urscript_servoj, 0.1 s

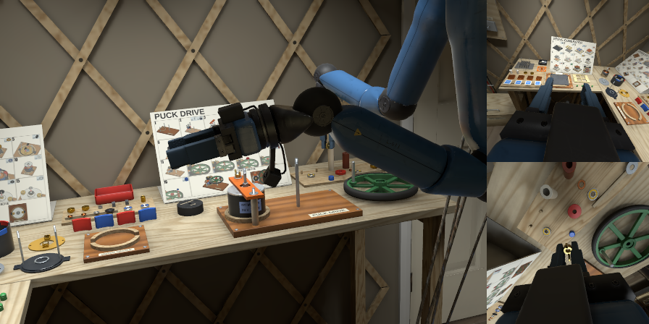R joints 43 22 84 0 -106 50, 432 -549 125, 0 0 -100, -100 7 0, 16. L joints 25 -17 137 0 -42 0, 481 402 344, 89 41 -20, 42 -91 0, 56. Torso joints 796. Base. Camera 118 1093 531, 34 -91 -26, -94 -33 -7
servoj([0.7567, 0.3808, 1.4699, -0.0022, -1.8510, 0.8803]) # right
rq_move(212) # right
servoj([0.4351, -0.2923, 2.3890, -0.0018, -0.7271, -0.0023]) # left
rq_move(103) # left
set_torso([0.796])
set_base([0.000, 0.000, 0.0000])

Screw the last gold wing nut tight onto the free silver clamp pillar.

servoj([0.6532, 0.3423, 1.5382, 0.0077, -1.8812, 0.8290]) # right
rq_move(255) # right
servoj([0.4359, -0.2927, 2.3894, 0.0006, -0.7268, -0.0043]) # left
set_base([0.000, 0.000, 0.0006])
